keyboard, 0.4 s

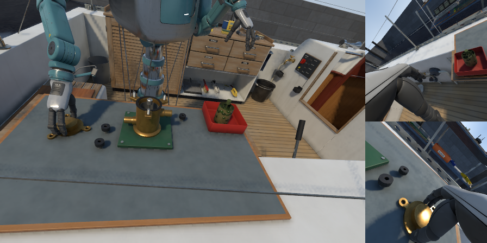R -306 430 431, 0 100 0, 3 0 -100, 70, tips 15 4 124, 23 89 126, 6 89 126. L 297 179 854, 0 100 0, -74 0 67, 96, tips 15 12 123, 21 -106 124, 4 -106 125. Base. Camera 464, 12 63 77, 98 -19 0

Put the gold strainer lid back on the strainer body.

R> x29 thumb 1 16 0 index 0 -14 0 middle 0 -15 0
